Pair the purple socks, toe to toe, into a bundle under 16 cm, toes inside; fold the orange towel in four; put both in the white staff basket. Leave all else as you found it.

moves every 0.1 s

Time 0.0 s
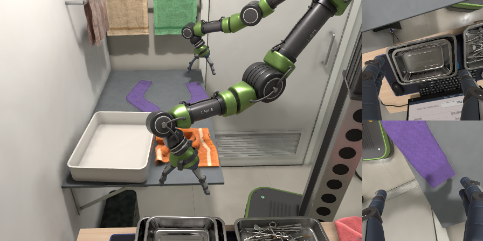C534 R529671629500600500405500531126t500425646i512574647m488574647e587585602 L503671408500600500595500469126t500575645i512426647m488426647e565599446

R502499500t500501500i500499500m500499500 L502499501t500499500i500501500m500501500
R497498502502497505500t500509500i500491500m500491500 L500497501499499505500t500491500i500509500m500509500
R489497506505491513500t500512500i500488500m500488500 L498495501498498512500t500488500i500512500m500512500
R489493507508483518500t500511500i500489500m500489500 L499491505497493520500t500489500i500511500m500511500
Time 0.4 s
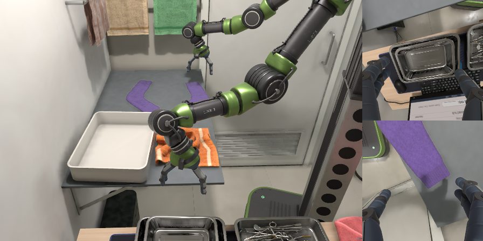C534 R527671630495600502404495528115t500433646i512565647m488565647e590588601 L502671408495600499595504469116t500567646i512434647m488434647e568601447

R497486505511475519500t500510499i500490499m500490499 L504486513497486526500t500489500i500511500m500511500
R507479502512468516500t500511500i500489500m500489500 L508482522499479529500t500489500i500511500m500511500
R515474501512462509500t500511500i500489500m500489500 L510480534503470530500t500489500i500511500m500511500
R518472503511457501500t500512500i500488500m500488500 L510481545508464528500t500489500i500511500m500511500
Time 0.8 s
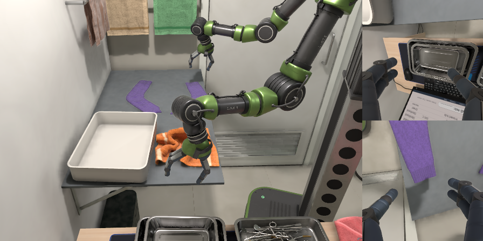C534 R528664631473596509404474487086t500448646i512551647m488551647e605603593 L503665415462592492593538495087t500552646i512449647m488449647e585611454

R516475506509454491500t500511500i500489500m500489500 L509483555513460523500t500489500i500511500m500511500
R514480510506452484500t500511500i500489500m500489500 L508486561517460517500t500489500i500511500m500511500
R511487513504451480500t500511500i500489500m500489500 L506488564520462510500t500489500i500511500m500511500
R509492514501452480500t500506499i500495499m500495499 L505490566522464504500t500495499i500504499m500504499
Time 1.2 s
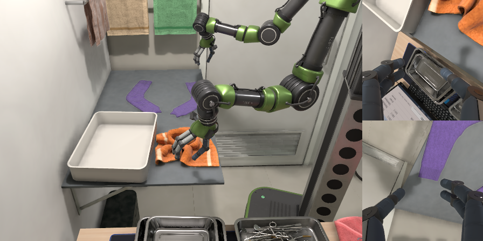C534 R532658634486599504423491436059t500461646i512538647m488538647e608605590 L505660436450585487575551542061t500539646i512462647m488462647e600617462

R507497511500457483500t500501500i500499500m500499500 L506491567522468498500t500499500i500501500m500501500
R506498508499466488500t500505499i500496499m500496499 L507493568521471494500t500496500i500503500m500503500
R504499504499478493500t500517496i500487498m500487498 L507494568519474490500t500483497i500513498m500513498
R503499501499488497500t500501500i500499500m500499500 L507495568517476487500t500497500i500503500m500503500
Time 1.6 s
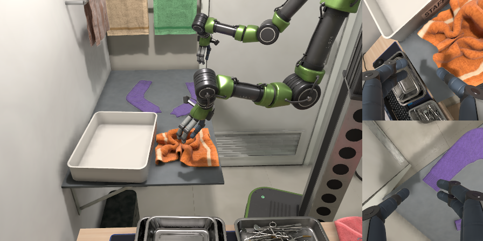C534 R534657637500600500452500413042t500471644i512530645m488530645e607604591 L507658458459591491557533575044t500530645i512469646m488469646e604617465

Rt500497501i500502501m500502501 L506496568515477485500
L505497568513478485500i500496501m500496501
L504498568511478486500
L504497568510478487500
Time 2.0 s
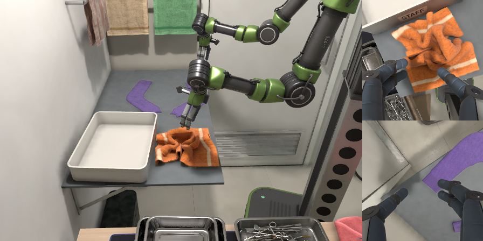C534 R534657637500600500454500411052t500465645i512534647m488534647e607604590 L509657481477597496539513591052t500535646i512466647m488466647e601617467

L505498568509478488500
L506498568507477489500
L506499568506475490500
L505499567504472491500
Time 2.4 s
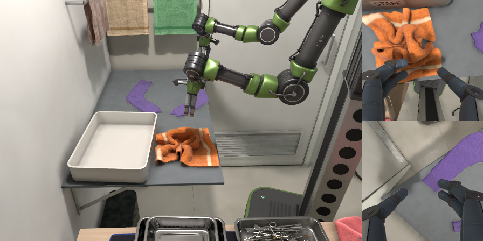C534 R534657637500600500454500411052t500465645i512534647m488534647e607604590 L511657501489599499517503599053t500535646i512466647m488466647e598616471

L505500564504468492500
L505500557503465493500
L504500544502466494500
L503500530501472496500
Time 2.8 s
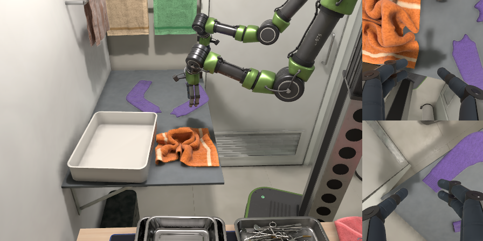C534 R534657637500600499454499411052t500465645i512534647m488534647e607604590 L512657522499600500475500597053t500535646i512466647m488466647e597616475

L502500516500483498500
L501499506500492500500
L501499501
hold
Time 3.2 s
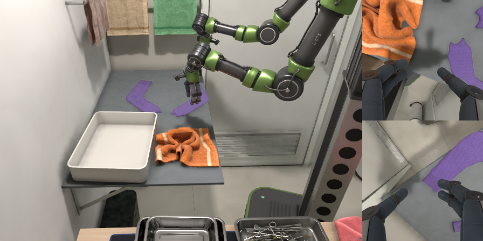C534 R534657637500600499454499411052t500465645i512534647m488534647e607604590 L512657525500600500464500593053t500535646i512466647m488466647e598616476

hold
hold
hold
L502499499
R502498499 L502499498
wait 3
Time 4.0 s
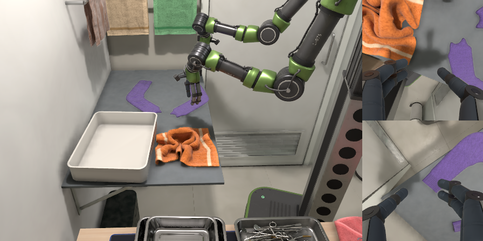C534 R534657637500600499454499411052t500465645i512534647m488534647e607605590 L513657525500600500465500594053t500535646i512466647m488466647e598616476

hold
B503497503
B509491509
B519483517
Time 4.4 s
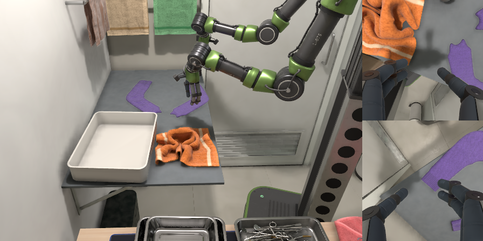C534 R531656637500600500455500411052t500465645i512534647m488534647e605605592 L512657524500600500463500593053t500535646i512466647m488466647e598616477

B528475524
B536467531
R498503505 B542461537
B547457542
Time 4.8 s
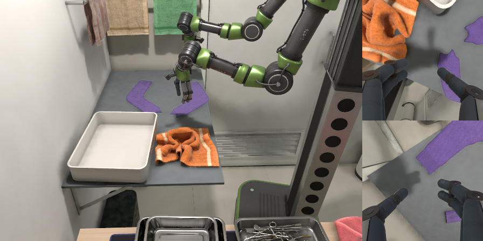C534 R509657643500600499464499407052t500465645i512534647m488534647e589604603 L500657530500600500455500589053t500535646i512466647m488466647e591616489

B551455545
B552455546
B551455545
B548457543
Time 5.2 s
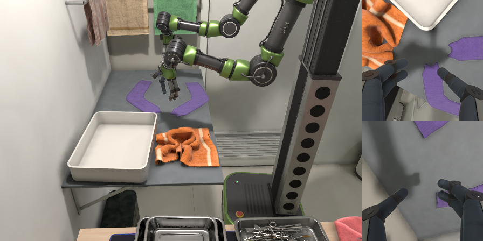C534 R479657648500600499476499403052t500465645i512534647m488534647e564604618 L484657534500600500443500582053t500535646i512466647m488466647e581616505

B545460540
B539465535
B532471528
B523478521
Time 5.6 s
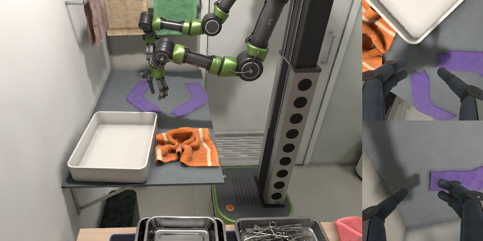C534 R456658649500600499485499401052t500465645i512534647m488534647e543605627 L472657536500600499436501577053t500535646i512466647m488466647e571616516

B515487513
hold
hold
hold
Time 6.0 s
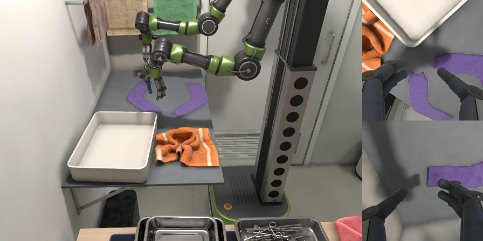C534 R453657648500600499487499401052t500465645i512534647m488534647e538605629 L471657535500600500435500576053t500535646i512466647m488466647e569616519

hold
hold
hold
hold
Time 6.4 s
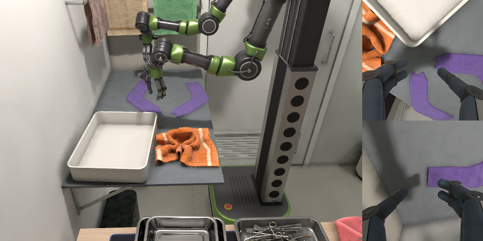C534 R453657648500600499487499401052t500465645i512534647m488534647e537604629 L471657535500600500435500576053t500535646i512466647m488466647e568616519

hold
hold
hold
hold
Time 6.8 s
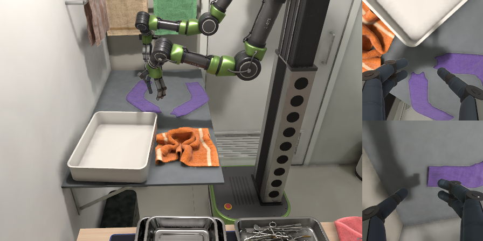C534 R453657648500600499487499401052t500465645i512534647m488534647e538605629 L471657535500600500435500576053t500535646i512466647m488466647e568616519

hold
L500499501
R498500496500501501500 L499498507
R495502491499502503500 L498498515501500501500
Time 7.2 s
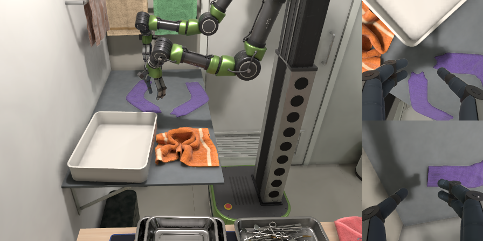C534 R453657647500600499486499401052t500465645i512534647m488534647e537605629 L471657536500600500435500576053t500535646i512466647m488466647e568616519

R490512484499504505500 L496503528
R486525479498505507500 L494512540502500502500
R486540478498505507500 L493527546502500502500
R488550481499504506500 L493539546503499502500
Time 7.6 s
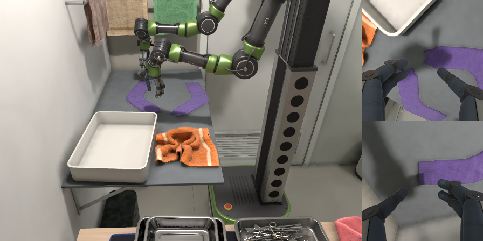C534 R448664641493600498482497402052t500465645i512534647m488534647e535603627 L469660547499600501435498576053t500535646i512466647m488466647e566615521

R493547487499503505500 L494547538
R496537492 L496547528
R500521497 L498537517501500502500
L500524509
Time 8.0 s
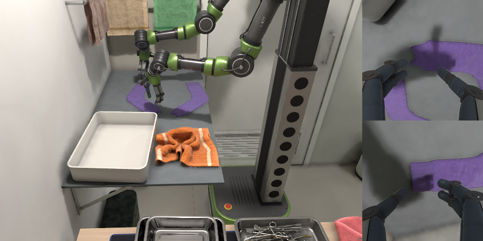C534 R446678638489599497479495402052t500465645i512534647m488534647e533601626 L466676558498600503434496575053t500535646i512466647m488466647e564615524

R502502499 L502512503
hold
hold
hold
hold
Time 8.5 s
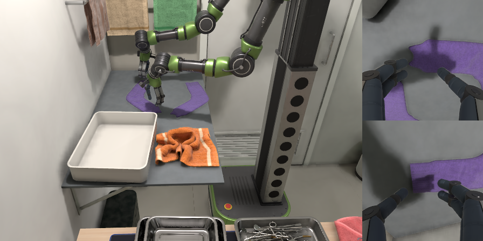C534 R446679638489599497479495402052t500465645i512534647m488534647e533601626 L467679559496600503434495575053t500535646i512466647m488466647e564615524

hold
R501503500 L500503499500501500500
R500508500500498500500 L500509499
R499518500500496500500 L500518498500503500500
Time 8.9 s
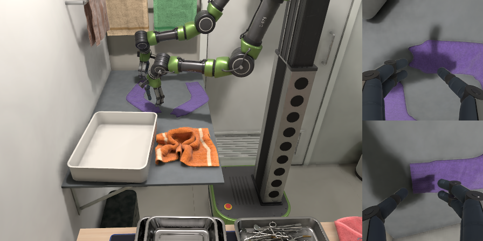C534 R446680638489599497479495402052t500465645i512534647m488534647e532601626 L466680559497600503435495576053t500535646i512466647m488466647e564615524

R498525500500494500500 L500526498501504500500
R499528500500494500500 L500529498501504500500
R500526500500495501500 L500527499500503500500
R500519500500496501500 L500520499
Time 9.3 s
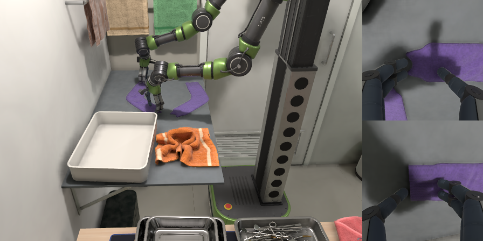C534 R445689638489599496486495401052t500465645i512534647m488534647e528598626 L466689558497600504438495578053t500535646i512466647m488466647e561614524

R501512500 L501512500
R501505500 L502506500
hold
hold
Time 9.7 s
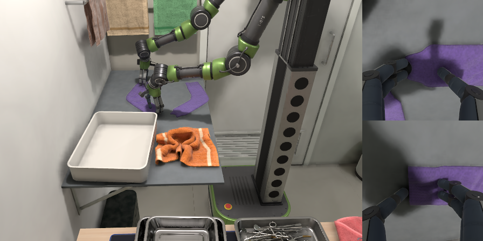C534 R445692638489599497488495401052t500465645i512535647m488534647e526596626 L466692558497600503439495579052t500535646i512466646m488466646e560613525

Rt500499501
Rt500498501
hold
Rt500502500i500498500m500498500 Lt500497499i500502500m500502500
Rt500506499i500495499m500495499 L501502500t500492498i500506499m500506499
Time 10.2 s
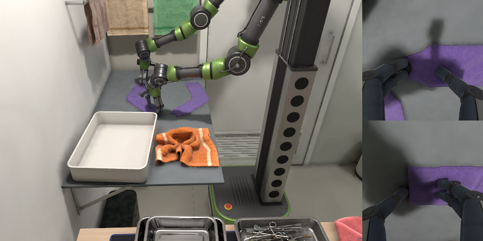C534 R445692638489599497488496401052t500465645i512534647m488534647e526596625 L466692558497600503439496579052t500535645i512466646m488466646e560613525

R501502499t500515497i500488498m500488498 L501502501t500482496i500513498m500513498
R501502498t500526492i500480495m500480495 L500502502t500473491i500522495m500522495
R501501496t500527491i500479495m500480495 L499501503t500474490i500524494m500523494
R501500497t500527488i500475492m500478492 L498500503t500476489i500523493m500522493
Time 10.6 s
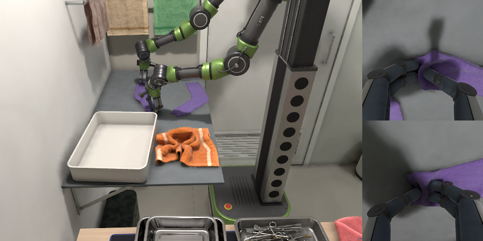C534 R444692637489599496488495401007t500491638i512516643m488514642e525596625 L465693558497600503438496579001t500506636i512488641m488488641e559613525

R502499497t500518492i500479493m500482494 L499499503t500484494i500517495m500517495
R502498497t500511497i500486496m500488497 L500499503t500492499i500511498m500511498
R502498497t500505501i500492499m500492499 L500499503t500489496i500512496m500513496
R501499497t500501502i500496500m500495500 L499499503t500487495i500514495m500514495
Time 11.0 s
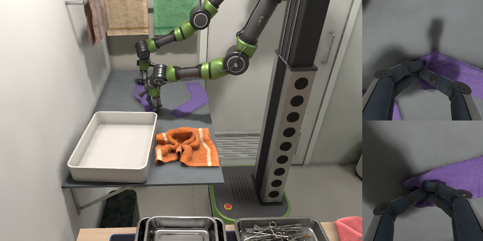C534 R444692636489599496488495401000t500496638i512509643m488510643e526596625 L465692560497600504438495579000t500503637i512492642m488492642e559613525

R501500497t500500502i500497500m500496500 Lt500486493i500515493m500516493
R500500497t500501501i500496500m500495499 L499500502t500485492i500516493
R501500497t500504499i500495499m500494498 L499501502t500485491i500517492m500518492
Rt500508497i500492498m500491497
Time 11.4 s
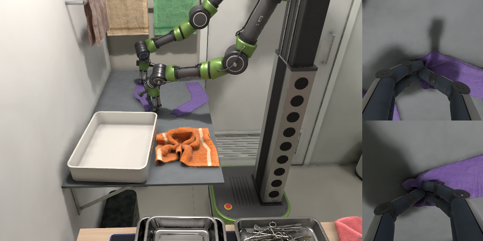C534 R444692636489599496488495401000t500495640i512507643m488509644e525595625 L464692560497600504438495579000t500502638i512493643m488492643e558613525

R502501498t500512495i500490496m500488495 Lt500484491
R501501498t500515493i500487495m500486494 L500501501i500517492
Rt500518490i500485493m500483492 L499501502
Rt500520487i500482491m500481490 Lm500519491
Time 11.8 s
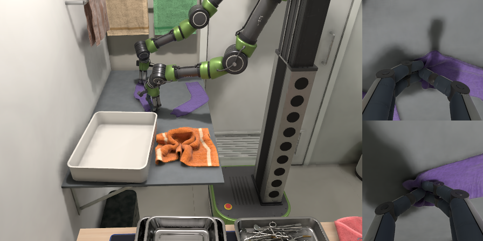C534 R444692635489599496488495401000t500495640i512507643m488508644e524594624 L464692560497600504439495579000t500502639i512493644m488492644e557612526

Rm500480490 L500502501t500483490i500518491
R502501499
R502500499t500520488 L500501500
R502498499 L500498500
R503491499 L502491500
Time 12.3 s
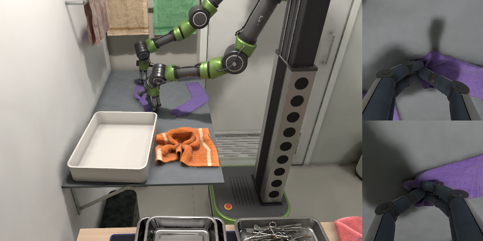C534 R444692635489599496488495401000t500496640i512506643m488508644e524595624 L464692561497600504439495579000t500502639i512493644m488492644e557612526

R505480500 L504481500
R507471500t500518489i500484492m500483491 L507472500
R510467500t500513493i500489495m500487494 L509468500
R510473500t500511495i500491496m500489495 L509473500
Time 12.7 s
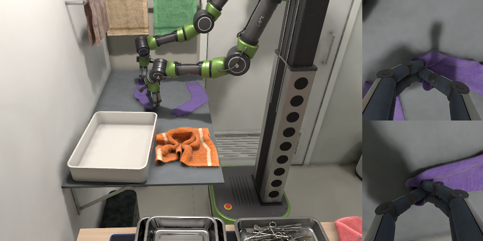C534 R445685635489599496488495401000t500496640i512506643m488508644e532601625 L465685561497600504438495579000t500502639i512493644m488492644e561614525

R507483499t500514493i500488495m500486494
Rt500513493m500487494
Rt500508496i500492497m500491496
Rt500506498i500495498m500493497 L499499499
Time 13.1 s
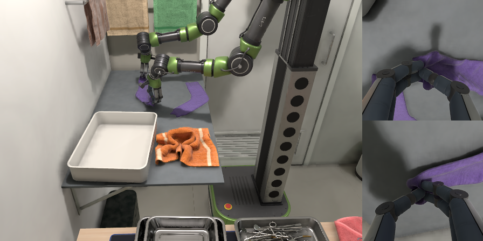C534 R447681635489599496488495401000t500496641i512506644m488508645e535603625 L467681561497600504438495579000t500502639i512493644m488492644e563614525

hold
Ri500494498
R502499500m500492497
R503498500 L504498500500501500500
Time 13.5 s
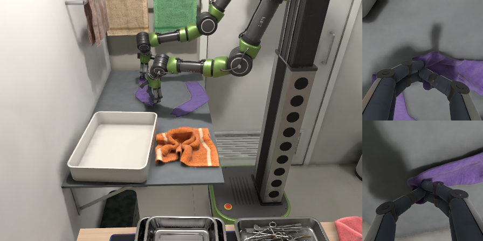C534 R447681635489599496488495401000t500496641i512507645m488508645e535603625 L466681561497600504438495579000t500502639i512493644m488492644e563614525

R506494500501500498500i500493497 L507494500499504499500
R512488500501500496500t500507497 L515488501499508499500
R524482499502499494500 L528481502498513498500
R536480499502499493500 L542478502497515498500
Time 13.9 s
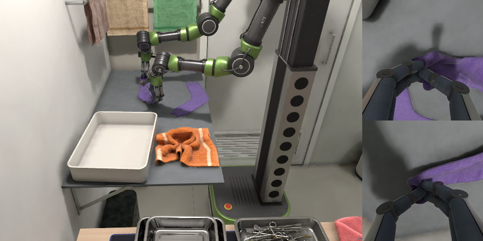C534 R449679635492600497488496401000t500496642i512507645m488508645e537604625 L469679561498600503443496582000t500502639i512493644m488492644e565615524

R547482499502498494500i500492497m500491496 L553479503496516498500
R553486499502497495500t500511495i500490496m500488495 L561483503496514498500
R556491499501497496500t500514493i500487494m500486494 L564487503496512497500
R557496498501496497500t500517490i500485492m500483492 L564491503497510496500
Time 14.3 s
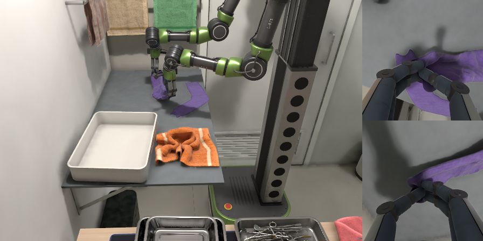C534 R466673635498600499491499400000t500496642i512507645m488508645e552612625 L489672562500600498459502591000t500502639i512493644m488492644e579618521

R557500498501496498500t500520488i500482491m500480490 L563495503497509495500
R557503498500494499500t500522485i500480489m500478488 L564498503497508494500
R557505499500493499500t500523485i500479489 L564500504496507493500
R558507499500492499500t500520488i500482491m500480490 L565502503496506492500
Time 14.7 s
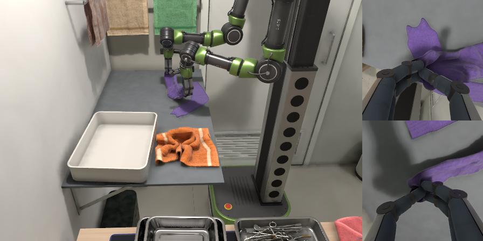C534 R485673634500600500497500400000t500496641i512506645m488508645e571617626 L510671563506600494469507595000t500502639i512493644m488492644e593619517

R558511499499490498500t500514492i500487494m500485493 L564505503495505492500
R556515499499488497500t500509496i500492496m500489495 L564508503495505491500
R554521499498486497500t500507497i500493497m500491496 L561513504494505489500
R550527499498484497500 L556517503494504488500
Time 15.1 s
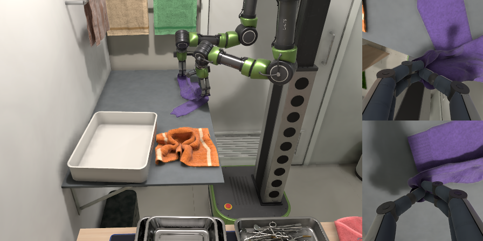C534 R504678634503600499510499401000t500496642i512506645m488508645e590619629 L532673564515598487476516596000t500502639i512494644m488492644e602618511

R542531499498484497500 L547521503494504489500
R532531500498485497500 L536521502495503491500
R520523500499489498500 L523517501497502494500
R511515500499493499500t500507497i500494497m500492496 L512510501
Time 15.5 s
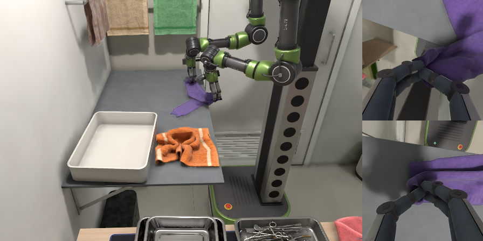C534 R515687634506600498526496403000t500496642i512506645m488508645e601617630 L545679565524595481481524595000t500502639i512494644m488492644e604617508

Rt500497500i500503499m500501499 L504501502
R502501500t500482503i500516501m500514501 L500492505502500501500
R501497500t500474504i500522502m500521502 L497483508503500502500
R500494500t500477503i500520502m500519502 L496477511503500503500
